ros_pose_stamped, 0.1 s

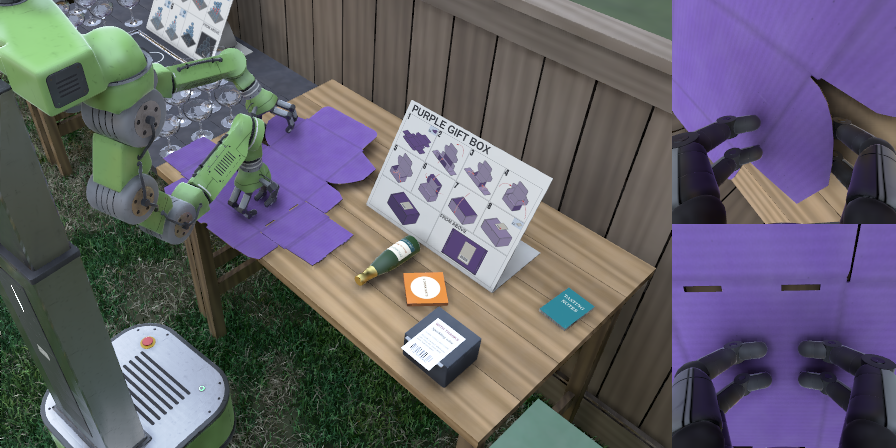R 424 -128 777, 1 0 -100, -100 4 -1, 29, tips 18 -23 128, 18 21 127, -18 22 127, -18 -21 127. L 692 30 803, 29 -44 -85, -39 76 -52, 46, tips 18 31 132, 18 -31 131, -18 -31 131, -18 31 131. Base. Camera -474 -1195 2033, 55 48 -69, 66 -75 0
right_pose: {position: {x: 0.4242, y: -0.1282, z: 0.7767}, orientation: {x: -0.694, y: 0.720, z: -0.004, w: 0.005}}
right_gripper: {position: 0.0288}
right_thumb: {thumb_x: 0.0184, thumb_y: -0.0234, thumb_z: 0.1275}
right_index: {index_x: 0.0184, index_y: 0.0214, index_z: 0.1269}
right_middle: {middle_x: -0.0184, middle_y: 0.0224, middle_z: 0.1269}
right_ring: {ring_x: -0.0184, ring_y: -0.0212, ring_z: 0.1274}
left_pose: {position: {x: 0.6920, y: 0.0300, z: 0.8034}, orientation: {x: -0.231, y: 0.934, z: -0.258, w: 0.090}}
left_gripper: {position: 0.0465}
left_thumb: {thumb_x: 0.0181, thumb_y: 0.0313, thumb_z: 0.1322}
left_index: {index_x: 0.0184, index_y: -0.0311, index_z: 0.1308}
left_middle: {middle_x: -0.0184, middle_y: -0.0308, middle_z: 0.1307}
left_ring: {ring_x: -0.0184, ring_y: 0.0310, ring_z: 0.1308}
base: {forward: 0.0000, left: 0.0000, turn_left: 0.000}

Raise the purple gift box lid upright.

right_pose: {position: {x: 0.4231, y: -0.1288, z: 0.7700}, orientation: {x: -0.694, y: 0.720, z: -0.004, w: 0.004}}
right_gripper: {position: 0.0364}
right_thumb: {thumb_x: 0.0184, thumb_y: -0.0263, thumb_z: 0.1304}
right_index: {index_x: 0.0184, index_y: 0.0264, index_z: 0.1299}
right_middle: {middle_x: -0.0184, middle_y: 0.0255, middle_z: 0.1300}
right_ring: {ring_x: -0.0184, ring_y: -0.0267, ring_z: 0.1304}
left_pose: {position: {x: 0.6929, y: 0.0301, z: 0.8025}, orientation: {x: -0.232, y: 0.934, z: -0.257, w: 0.088}}
left_gripper: {position: 0.0451}
left_thumb: {thumb_x: 0.0181, thumb_y: 0.0297, thumb_z: 0.1312}
left_index: {index_x: 0.0184, index_y: -0.0310, index_z: 0.1310}
left_middle: {middle_x: -0.0184, middle_y: -0.0310, middle_z: 0.1307}
left_ring: {ring_x: -0.0184, ring_y: 0.0309, ring_z: 0.1307}
base: {forward: 0.0000, left: -0.0001, turn_left: 0.000}
